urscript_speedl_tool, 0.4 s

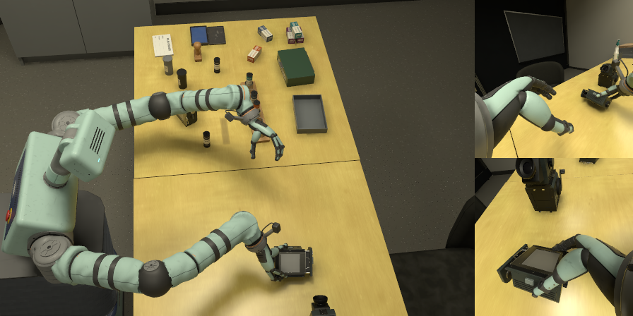R 165 1459 713, 69 65 33, -5 50 -87, 79, tips 12 -5 105, 19 83 106, 3 90 106. L 109 1314 991, 1 74 -68, -95 20 22, 62, tips 13 -2 105, 17 -76 106, 3 -76 105. Camera 2258, 1 80 60, 100 -2 0

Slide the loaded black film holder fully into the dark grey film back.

speedl(in_tool([0.007, 0.016, -0.007, 0.29, -0.01, 0.28]), a=5) # right
rq_move(56) # right
set_thumb([0.001, -0.003, -0.001]) # right
set_index([0.000, 0.000, 0.000]) # right
set_middle([0.001, -0.002, 0.000]) # right
speedl(in_tool([0.000, 0.000, 0.000, 0.00, 0.00, 0.00]), a=5) # left
rq_move(60) # left
set_thumb([0.000, 0.000, 0.000]) # left
set_index([0.000, 0.000, 0.000]) # left
set_middle([0.000, 0.000, 0.000]) # left
